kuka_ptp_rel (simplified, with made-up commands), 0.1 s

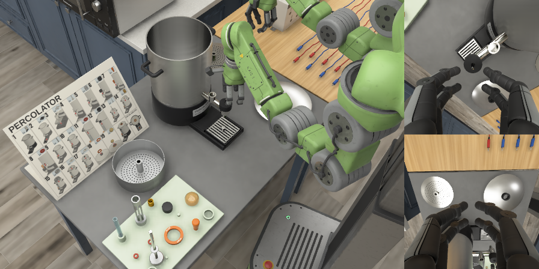R joints 23 -8 91 29 123 144 -65, 494 -370 270, 0 0 -100, -97 26 0, 12, tips 19 -14 146, 18 14 147, -18 14 147, -18 -14 146. L joints -34 -2 64 51 61 -149 -141, 458 -59 219, 0 -1 -100, 55 -83 1, 41, tips 19 29 146, 18 -29 146, -18 -28 147, -18 28 147. Torso joints 812. Base. Camera 137 813 1256, 26 -53 -81, -89 -45 1

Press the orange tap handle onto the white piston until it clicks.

L: PTP_REL {A1 1.89, A2 -3.08, A3 3.25, A4 0.24, A5 0.66, A6 -0.82, A7 3.08}
L: GRIP(15.9)
L: SET_thumb({thumb_x 0.0, thumb_y -11.0, thumb_z -4.0})
L: SET_index({index_x 0.0, index_y 15.1, index_z -5.0})
L: SET_middle({middle_x 0.0, middle_y 15.1, middle_z -5.0})
L: SET_ring({ring_x 0.0, ring_y -16.0, ring_z -5.0})
